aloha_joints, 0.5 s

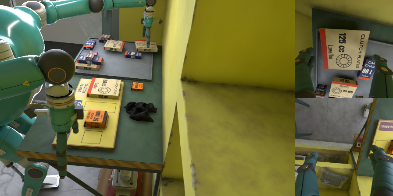R joints 131 127 -90 110 105 -102 -79, 340 -523 164, 0 -1 -100, 0 100 -1, 126, tips 0 -75 146, 12 74 147, -12 74 147. L joints 107 64 -66 41 -92 96 -89, 654 441 73, 1 1 -100, -1 -100 -1, 126, tips 0 80 142, 12 -80 143, -12 -80 143. Torso joints 377. Base. Camera 452 -988 654, 14 81 -57, 99 -11 9
[1.863, 1.110, -1.149, 0.708, -1.611, 1.669, -1.556, 1.00, 0.000, 0.080, 0.142, 0.012, -0.080, 0.143, -0.012, -0.080, 0.143, 2.279, 2.221, -1.570, 1.913, 1.837, -1.785, -1.381, 1.00, 0.000, -0.075, 0.146, 0.012, 0.074, 0.147, -0.012, 0.074, 0.147, 0.377, 0.000, 0.000, 0.000]

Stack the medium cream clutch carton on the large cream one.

[1.816, 1.104, -1.147, 0.723, -1.606, 1.624, -1.547, 1.00, 0.000, 0.075, 0.144, 0.012, -0.076, 0.145, -0.012, -0.076, 0.145, 2.279, 2.221, -1.570, 1.913, 1.837, -1.785, -1.381, 1.00, 0.000, -0.075, 0.146, 0.012, 0.074, 0.147, -0.012, 0.074, 0.147, 0.377, 0.000, 0.000, 0.000]
